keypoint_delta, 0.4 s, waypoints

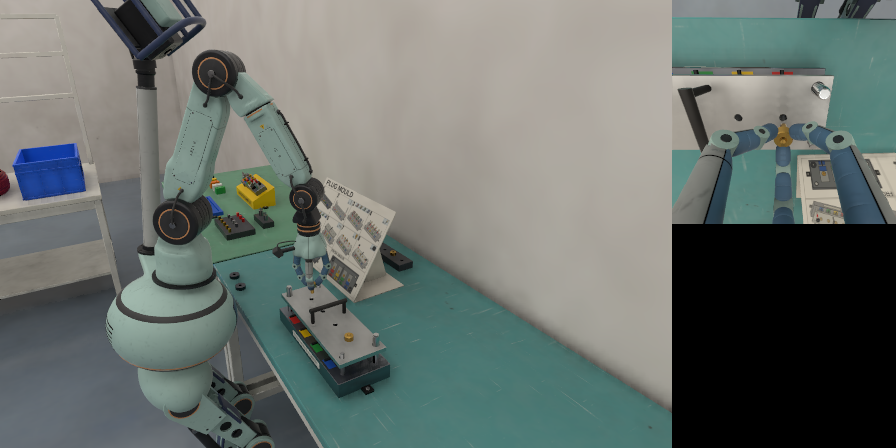R -79 626 1072, 0 100 1, 2 -1 100, 16, tips 0 -16 145, 13 8 145, -15 8 145. Base. Camera 765, -1 39 92, 100 2 0

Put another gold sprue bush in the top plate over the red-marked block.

R498510498500500512499500483t500510495i488493493m513490492
